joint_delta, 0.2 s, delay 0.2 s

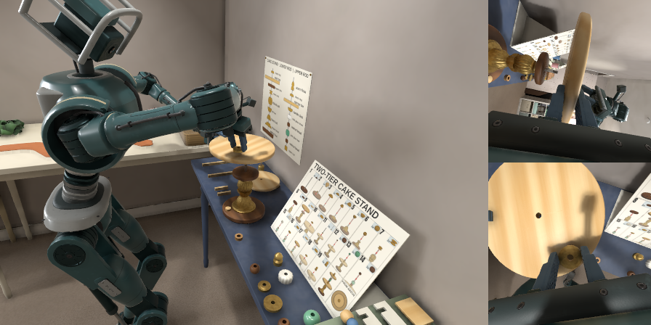R joints 109 24 -103 104 93 -65 -139, 466 -3 306, 26 23 -94, 64 -77 -2, 37. L joints 68 73 -102 108 29 36 -52, 454 181 259, 44 -90 -1, 1 0 100, 18. Torso joints 417. Base. Camera 230 -950 735, 24 86 -45, 97 -24 4

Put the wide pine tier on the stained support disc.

R500500500501500500501488 L504405513463482489525489 B500500500
